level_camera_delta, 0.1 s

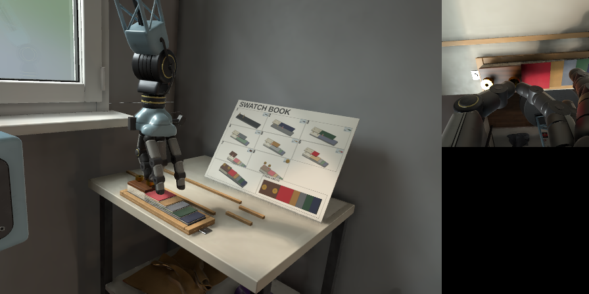R -162 276 774, 0 100 1, 67 1 -74, 0, tips 0 -12 176, 30 94 176, 0 11 178, -30 95 176. Camera 1158, 2 24 97, 100 -9 0

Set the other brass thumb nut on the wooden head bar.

R498501499499560499500t500523488i500500500m500466480r500500500
